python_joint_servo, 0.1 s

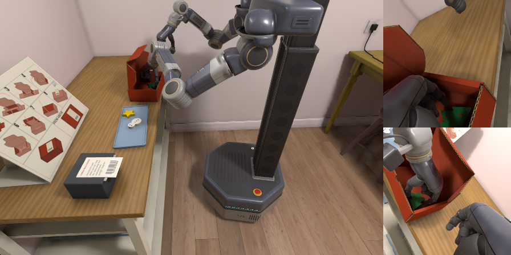R joints 52 62 -51 99 68 -92 -8, 504 -221 904, -1 -1 -100, 78 62 -1, 39, tips 15 10 125, 15 84 126, 6 44 74, -10 41 66, -22 39 60. L joints 8 61 -67 77 41 -68 25, 555 -74 790, 0 -1 -100, -81 58 0, 30, tips 15 -16 125, 15 -78 126, 7 -43 74, -10 -40 66, -22 -39 60. Torso joints 451. Base. Camera 177 931 1310, 13 -77 -63, -99 -15 -2
right.servo_j([0.903, 1.089, -0.899, 1.735, 1.189, -1.612, -0.147])
right.gripper.move(0.039)
right.move_thumb(0.015, 0.010, 0.125)
right.move_index(0.015, 0.084, 0.126)
right.move_middle(0.006, 0.044, 0.074)
right.move_ring(-0.010, 0.041, 0.066)
right.move_little(-0.022, 0.039, 0.060)
left.servo_j([0.138, 1.071, -1.174, 1.341, 0.719, -1.195, 0.433])
left.gripper.move(0.030)
left.move_thumb(0.015, -0.016, 0.125)
left.move_index(0.015, -0.078, 0.126)
left.move_middle(0.007, -0.043, 0.074)
left.move_ring(-0.010, -0.040, 0.066)
left.move_little(-0.022, -0.039, 0.060)
torso.move(0.451)
base.move(0.000, 0.000, 0.000)

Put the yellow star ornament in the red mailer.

right.gripper.move(0.040)
right.move_thumb(0.015, 0.009, 0.124)
right.move_little(-0.021, 0.039, 0.060)
left.servo_j([0.130, 1.113, -1.142, 1.362, 0.747, -1.251, 0.436])
left.move_little(-0.021, -0.039, 0.060)
